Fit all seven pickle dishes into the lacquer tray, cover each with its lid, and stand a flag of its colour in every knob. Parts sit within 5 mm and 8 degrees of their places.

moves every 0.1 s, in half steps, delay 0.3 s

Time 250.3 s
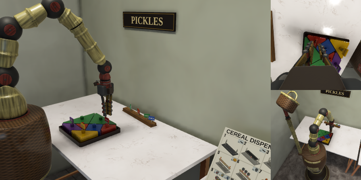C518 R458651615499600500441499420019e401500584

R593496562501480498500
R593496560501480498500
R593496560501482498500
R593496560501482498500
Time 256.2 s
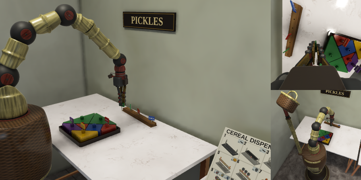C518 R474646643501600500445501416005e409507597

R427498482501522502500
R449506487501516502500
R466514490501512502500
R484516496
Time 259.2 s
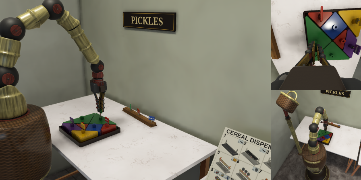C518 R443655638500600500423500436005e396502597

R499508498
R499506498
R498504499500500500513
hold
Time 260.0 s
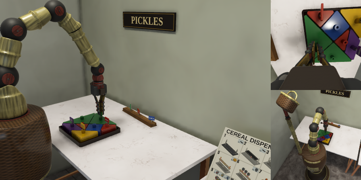C518 R443659638500600500423500436009e398504598

hold
hold
R499488498
R499478498
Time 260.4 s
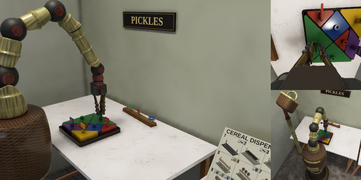C518 R443659638500600500423500436019e398504598

R500464500
R498458499
R500464500
R503480497
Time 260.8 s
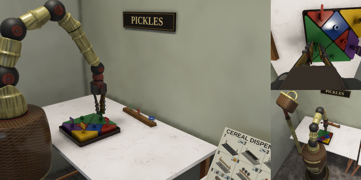C518 R443657638500600500423500436019e397503598

R523492500500498500500
R544496503500494500500
R573498503500490500500
R594498504500486500500
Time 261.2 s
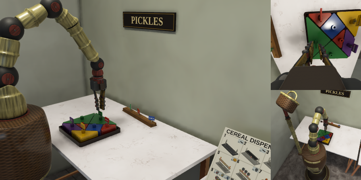C518 R443651638500600500423500436019e395499595

R607498504500484500500
R611496505499482498500
R611496503499482498500
R609496504501482498500
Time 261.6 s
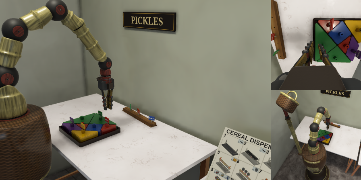C518 R457651639500600500428500431019e402504596

R607496506501482498500
R607496506499480498500
R607496506499480498500
R607498506501482498500
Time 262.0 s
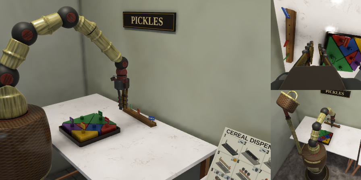C518 R481651640499600500437499422019e415513597

R601502506501484498500
R592508504501484496500
R576522504501486496500
R559534503501490498500
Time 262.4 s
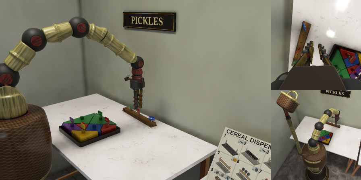C518 R505651641499600500449499414019e427526598

R536538503499494498500
R519534503499496498500
R507520502
R499508498
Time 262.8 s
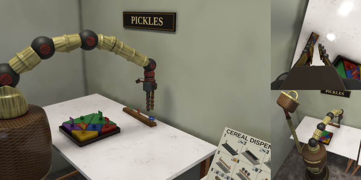C518 R522656642499600500458500409019e437543598

R498498499501500498500
hold
hold
hold
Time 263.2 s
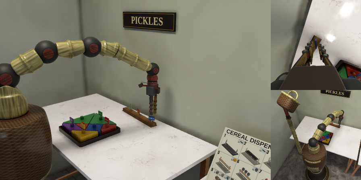C518 R526661642499600500459499409019e439550599

hold
R494496500
hold
hold
R496494499
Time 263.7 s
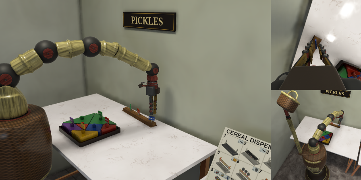C518 R526661642500600500459500409019e439550599

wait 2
R494506500
R494516500500498500500
R494526500
R496526499500500500494
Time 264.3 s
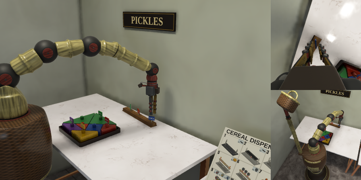C518 R525661642500600500459500409019e439549599

R496524499
R496516499
R496508499
R496506499
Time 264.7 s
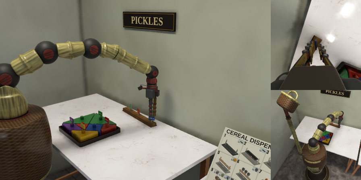C518 R525667643500600500460500408019e440553600

hold
R498500499
R498496499
R498496499499500498487
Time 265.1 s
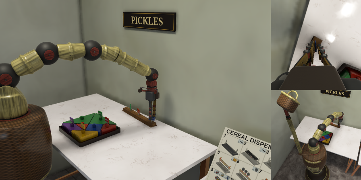C518 R525670643500600500460500408013e440555600

hold
hold
hold
hold
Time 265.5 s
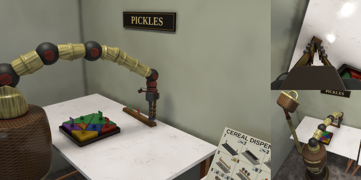C518 R525671642500600500460500408013e440555600

hold
hold
hold
hold
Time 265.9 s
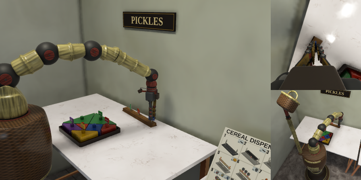C518 R525671643500600500460500408006e440555600

hold
hold
hold
R496488499
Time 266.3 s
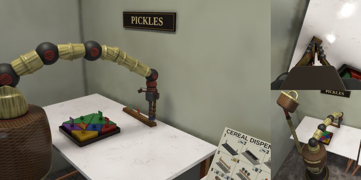C518 R525671643500600500460500408005e440555600

R496478499
R496454499
R491432496
R477414492
R458410484501504502500
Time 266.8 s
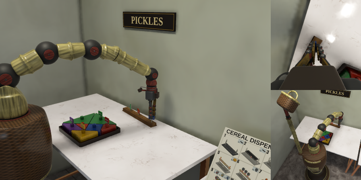C518 R525668643500600500460500408005e440554600

R436414476501508502500
R416428467501510502500
R403448462498514501500
R398464459499516502500
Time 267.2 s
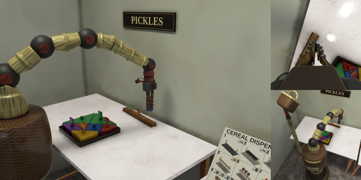C518 R517650640501600500457501410005e432533596

R394482460499516502500
R393492458499518502500
R391498457499518502500
R391496457499518502500
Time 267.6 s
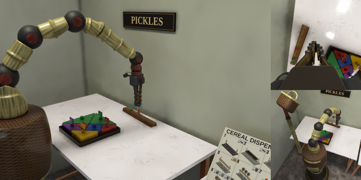C518 R499642633501600500450501414005e422517592

R391496457499518502500
R391496457501518502500
R391496457501516502500
R393496458499516502500
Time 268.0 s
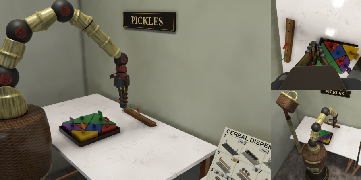C518 R477642624501600500439501421005e410503587

R398498461499516502500
R405502463499516502500
R421512469500512500500
R437522475500508500500
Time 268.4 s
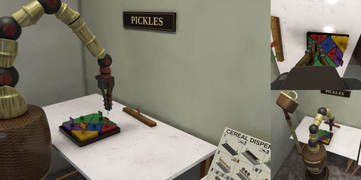C518 R455642616501600500430501429005e397494582

R458530484499506502500e507506511
R477532490e518512514
R491524496e517514510
R495514495e510510506
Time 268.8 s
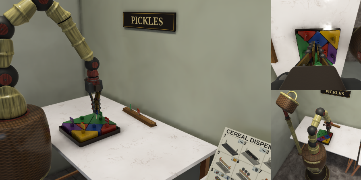C518 R438647610500600500424500435005e389490579

Re505504503
hold
hold
hold
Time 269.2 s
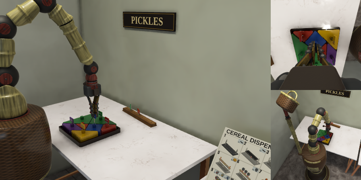C518 R437651609500600499424499435005e391492581

hold
hold
hold
hold
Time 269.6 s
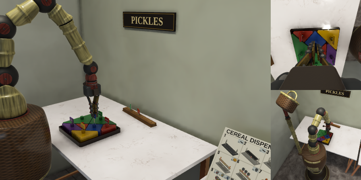C518 R437651609500600499424499435005e391492581

R499498498
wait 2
R498496501
R496498501
R495500503
R493504506
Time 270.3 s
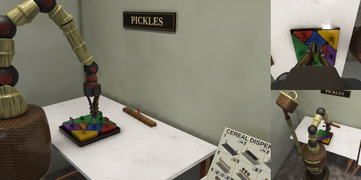C518 R438651609500600499424499435005e391492581

R494504508
R493506506
R495506503
R496508501
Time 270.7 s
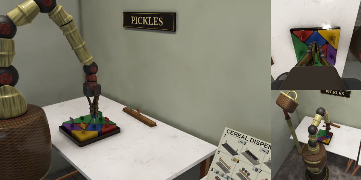C518 R437651610500600499424499436005e392493581

R498508499
R499510498
R499508498
R499508498
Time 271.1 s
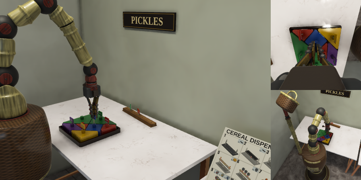C518 R436653611500600499424499435005e392494583

R498508499
R498508501
R498508501
R498510501
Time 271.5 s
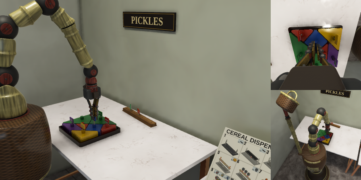C518 R437656611500600499424499435005e394495584

R498508499
R498502499501502498513
R499498498
R498498499500500500500
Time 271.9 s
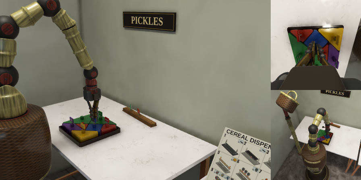C518 R436658611500600499424499435005e395497585

hold
hold
hold
hold
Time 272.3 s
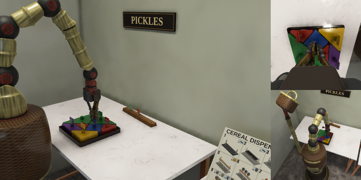C518 R436659611500600500423500436006e396497585

hold
hold
R499488498
R499476498
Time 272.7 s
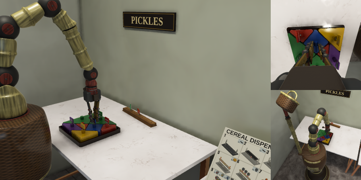C518 R436659611500600500423500436019e396498585

R498462499
R496456499
R498464501500498500500
R501478502500494500500
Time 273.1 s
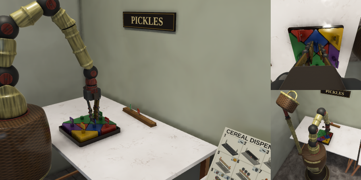C518 R437656611500600500423500436019e394496584

R503492505500482500500
R508496512500472500500
R512498522500464500500
R519496530500460500500
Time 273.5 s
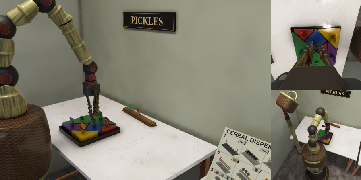C518 R437650611501600500425500433019e391492582

R526498543500460500500
R531496552500460500500
R534498557500460500500
R536498557502460499500
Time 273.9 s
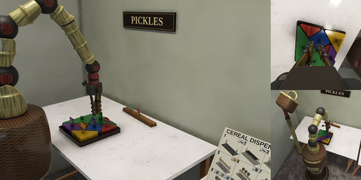C518 R440650617500600500446500416019e392494584

R537496558502462499500
R536496557502462499500
R535496559502460499500
R535498559501460498500
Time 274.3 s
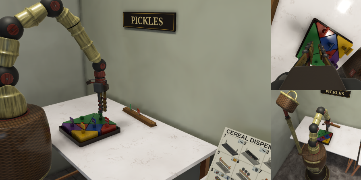C518 R448651629500600500472500404019e397498590

R535498559499460498500
R536496557500460500500
R537496558502460499500
R537498558502462499500
